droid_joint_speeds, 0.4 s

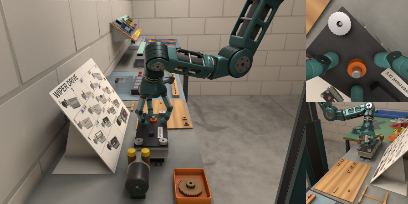R joints -41 16 89 -42 -106 -96, 414 199 954, 0 0 -100, -58 82 0, 55, tips 0 -37 152, 31 18 152, -31 18 152. Torso joints 832. Base. Camera 124 873 1329, 36 -85 -39, -92 -39 -2

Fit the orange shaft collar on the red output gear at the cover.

[0.00, -0.01, 0.12, -0.01, -0.01, -0.16, 0.59, 0.000, 0.000, 0.000, 0.000, 0.000, 0.000, 0.000, 0.000, 0.000, 0.000, 0.000, 0.000, 0.000]
